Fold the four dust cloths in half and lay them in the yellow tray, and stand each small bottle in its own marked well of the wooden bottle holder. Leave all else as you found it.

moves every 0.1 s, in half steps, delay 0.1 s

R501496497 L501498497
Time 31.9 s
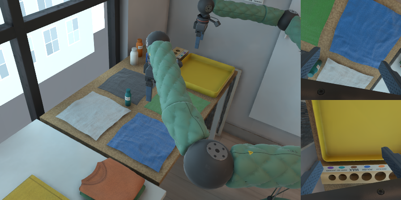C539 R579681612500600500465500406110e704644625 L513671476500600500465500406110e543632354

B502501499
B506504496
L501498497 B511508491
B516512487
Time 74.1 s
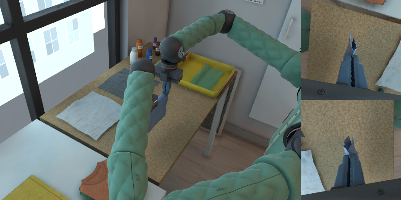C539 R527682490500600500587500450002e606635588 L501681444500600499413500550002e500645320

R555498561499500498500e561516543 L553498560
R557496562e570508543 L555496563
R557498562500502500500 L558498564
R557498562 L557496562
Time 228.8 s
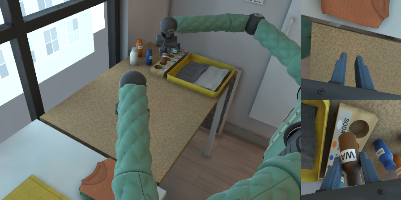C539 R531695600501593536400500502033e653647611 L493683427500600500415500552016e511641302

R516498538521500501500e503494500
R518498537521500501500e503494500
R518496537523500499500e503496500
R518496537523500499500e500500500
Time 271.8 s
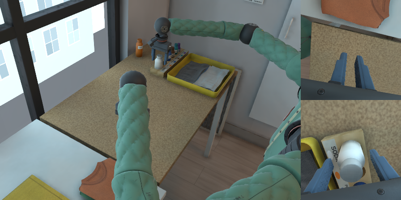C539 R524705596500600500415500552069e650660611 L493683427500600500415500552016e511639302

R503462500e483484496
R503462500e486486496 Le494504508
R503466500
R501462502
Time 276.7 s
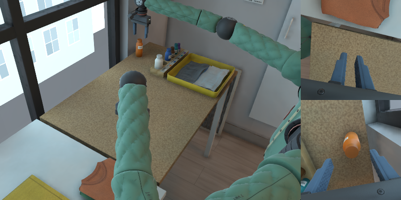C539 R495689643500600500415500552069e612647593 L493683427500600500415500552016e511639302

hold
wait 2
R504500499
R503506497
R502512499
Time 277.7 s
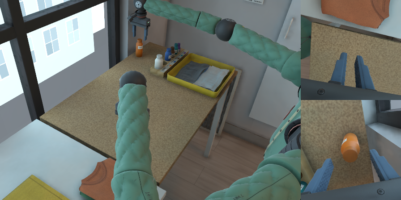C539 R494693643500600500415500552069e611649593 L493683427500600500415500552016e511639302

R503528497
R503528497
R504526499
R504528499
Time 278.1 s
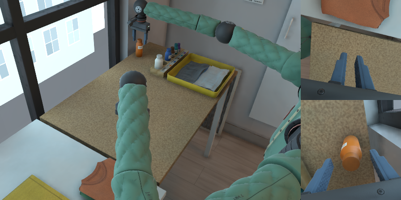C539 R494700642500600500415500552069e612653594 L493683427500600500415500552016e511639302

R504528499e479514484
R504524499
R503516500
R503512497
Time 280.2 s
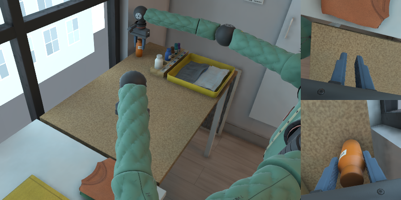C539 R494709642500600500415500552045e613657594 L493683427500600500415500552016e511640302

hold
R504496499500500500496
hold
R503498500500500500496
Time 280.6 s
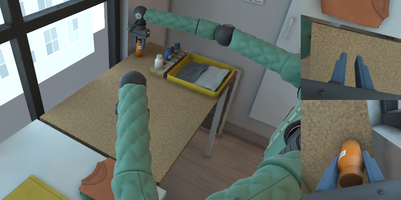C539 R494709642500600500415500552042e613657594 L493683427500600500415500552016e511640302

hold
hold
hold
R504494499
R506490498
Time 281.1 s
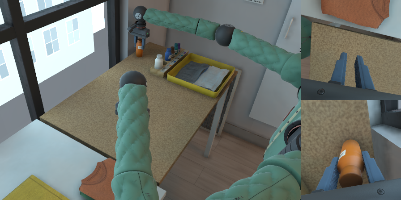C539 R494709642500600500415500552042e612657594 L493683427500600500415500552016e511640302

R506484498
R507478496
R509472495
R512468495
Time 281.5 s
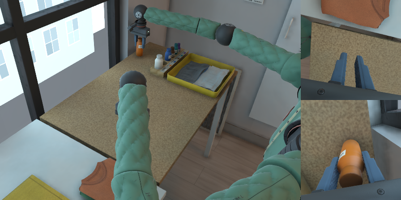C539 R495706642500600500414500552042e613656594 L493683427500600500415500552016e511640302

R514466491
R514468486500500503500
R517474480
R521478478e507496505
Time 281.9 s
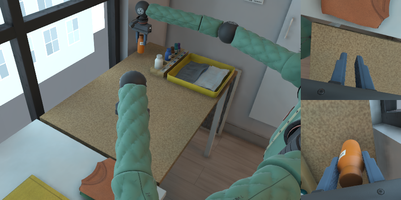C539 R497700640500600500415499552042e617654597 L493683427500600500415500552016e511640302

R521480472e507496505
R521482469e509500505
R523488468
R521486469
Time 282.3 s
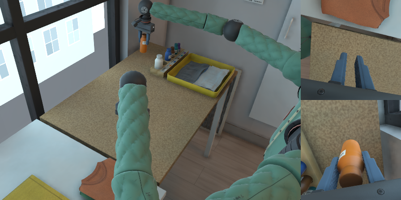C539 R501696634499600500415499552042e624652601 L493683427500600500415500552016e511639302

R521486469
R523486468
R526488468
R525488471
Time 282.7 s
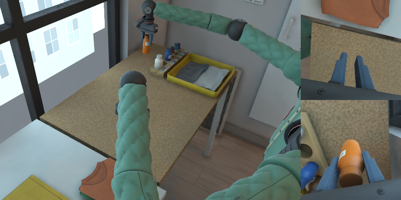C539 R505694627499600500415499552042e631653604 L493683427500600500415500552016e511639302

R528492474
R529496476
R533500478e516504507
R536500481
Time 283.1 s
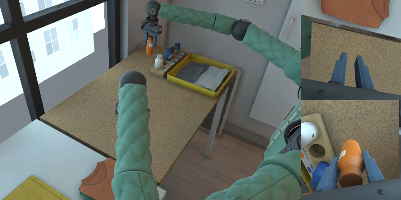C539 R511693621499600500415499552042e637654607 L493683427500600500415500552016e511639302

R533498480
R530498483
R524500485
R519500489
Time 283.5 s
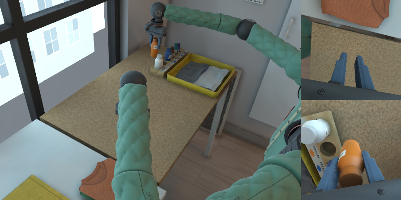C539 R518693617499600500415499552042e644654609 L493683427500600500415500552016e511639302

R515498493
R509496495
hold
hold
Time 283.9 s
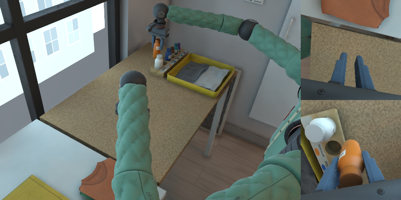C539 R521694615499600500415499552042e647655610 L493683427500600500415500552016e511639302

R503498500
hold
hold
R504496499
R506496498
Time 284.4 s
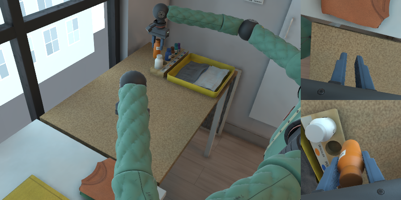C539 R521694615499600500415499552042e647655610 L493683427500600500415500552016e511639302

R507496496
R509496495
R512498495
R515498493
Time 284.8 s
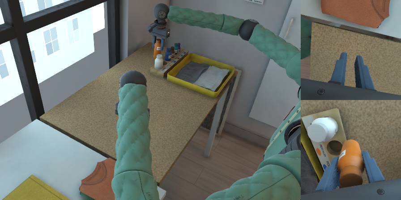C539 R522694614499600500415499552042e648655610 L493683427500600500415500552016e511639302

R516498492
R516498492499500498500
R516498492
R515498490
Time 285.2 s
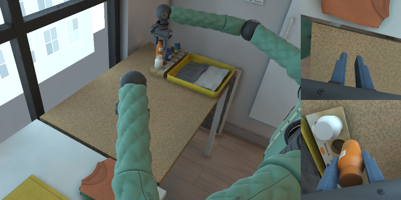C539 R525694613500600500415500552042e651655611 L493683427500600500415500552016e511639302

R516498492
R518498493e500500500
R516498492502500499500e500496500
R515498490
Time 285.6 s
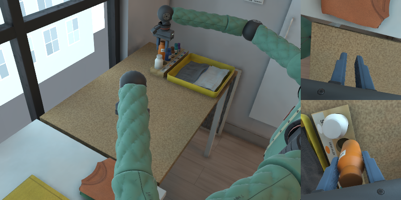C539 R528695611500600500415500552042e654656612 L493683427500600500415500552016e511639302

R515502490
R514498491
R512504495
R509506498
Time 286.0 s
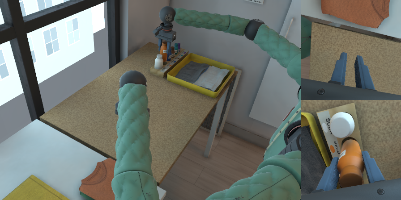C539 R531695609501600500415500552042e657655613 L493683427500600500415500552016e511640302

R504506499
R502506499
R502502499
R502500499
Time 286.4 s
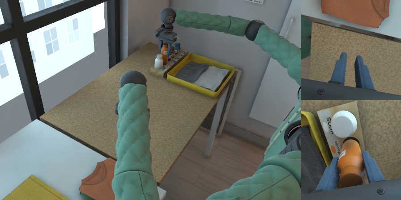C539 R531698609501600500415500552042e657656613 L493683427500600500415500552016e511640302

hold
hold
R503496500
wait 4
R502498499
R502500499
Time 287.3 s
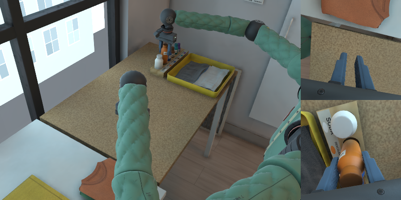C539 R531698609501600500415500552042e657656613 L493683427500600500415500552016e511640302

R502504499
R502504499
R502502499
R503502500
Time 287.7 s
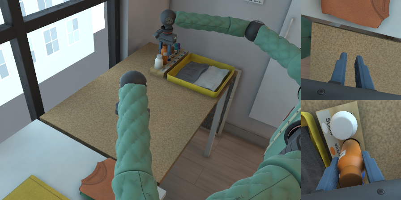C539 R531699609501600500415500552042e657657613 L493683427500600500415500552016e511640302

R503504500
R503504500
R502506499
R502506499
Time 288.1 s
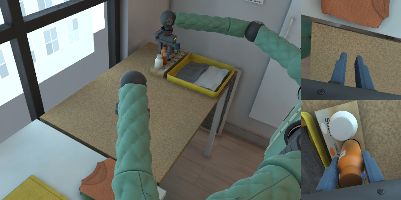C539 R531701609500600500415500552042e657658613 L493683427500600500415500552016e511640302

R502506499
R503508500
R503508500
R502506499
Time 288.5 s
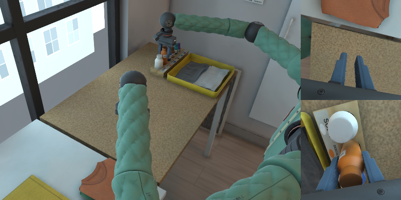C539 R531703609501600500415500552042e658659613 L493683427500600500415500552016e511640302

R502506499
R502506499
R503504500
R503502500
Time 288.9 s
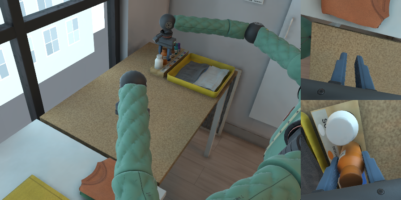C539 R531705608501600500415500552042e658660613 L493683427500600500415500552016e511640302

R502502499
R502502499
hold
R503498500
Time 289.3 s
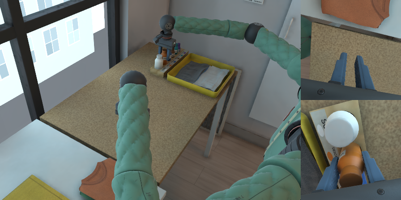C539 R531707608500600500415500552042e658660613 L493683427500600500415500552016e511640302

hold
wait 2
R502498499500500500527
hold
hold
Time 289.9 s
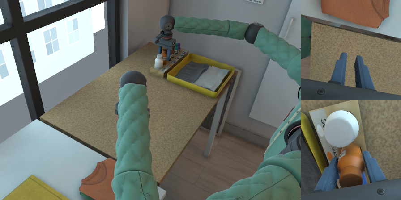C539 R531707608500600500415500552056e658660613 L493683427500600500415500552016e511640302

R503498500
hold
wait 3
R502494499
R502490499
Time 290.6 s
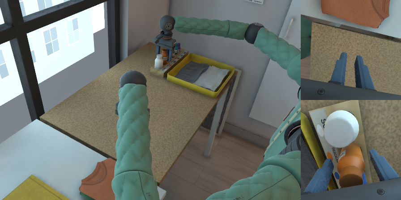C539 R531707608501600500415500552069e658661613 L493683427500600500415500552016e511640302

R503482500
R503474500
R503466500
R502462499e485486497
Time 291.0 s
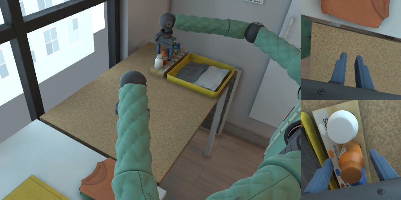C539 R531703609500600500415500552069e658659613 L493683427500600500415500552016e511640302

R502460499e487482497
R503462500
R503462500
R502460499
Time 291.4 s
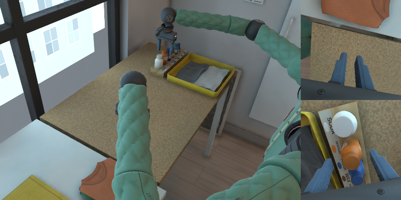C539 R531695609500600500415500552069e657656613 L493683427500600500415500552016e511640302

R502462499
R503466500
R503470500
R503480500
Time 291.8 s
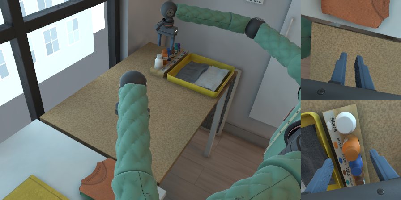C539 R531688608500600500415500552069e657653613 L493683427500600500415500552016e511640302

R503488500
hold
hold
hold
R504496499498500501540 L503496500500500500540
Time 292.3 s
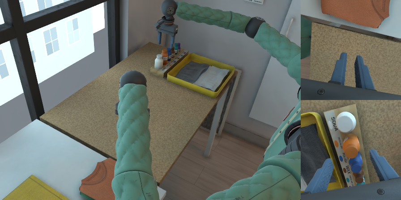C539 R531686608500600500415500552069e656652612 L493683427500600500415500552016e511640302

R506490498498500501540 L503496500500500500540
R507484496500500500540 L503498500500500500540
R509478492501500502538 L502498499500500500540
R514470489 L502498499500500500540
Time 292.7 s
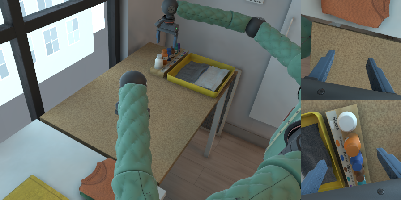C539 R532684608500600500415500552105e657652613 L493683427501600500415500552069e511640302

R517466486 L502496499500500500530
R519466479e497488500 L503496500
R520470471e500490500
R520476465e500494500
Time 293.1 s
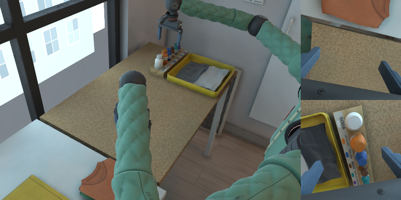C539 R536677604499600500415499552110e659649613 L493683427501600500415500552110e511639302

R519484461e496500498
R517484458
R519486453
R519484453
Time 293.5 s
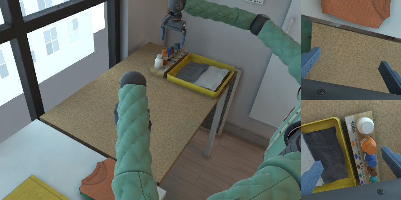C539 R539674595499600500415499552110e661648613 L493683427501600500415501552110e511641302

R520490455
R520490455
R519490453
R517488452
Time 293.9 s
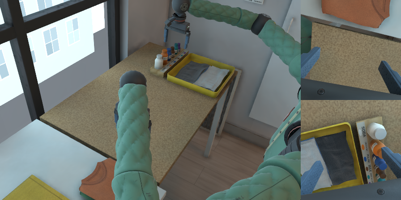C539 R543672585499600500415499552110e663648614 L493683427501600500415500552110e511640303

R517488452
R519488453
R519490453e494494499
R517490458
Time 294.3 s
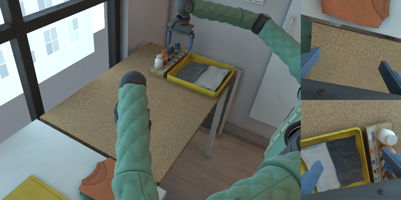C539 R547670575499600500415499552110e663647614 L493683427501600500415500552110e511640303

R516490460
R514494467
R511494475
R507494484e490492498
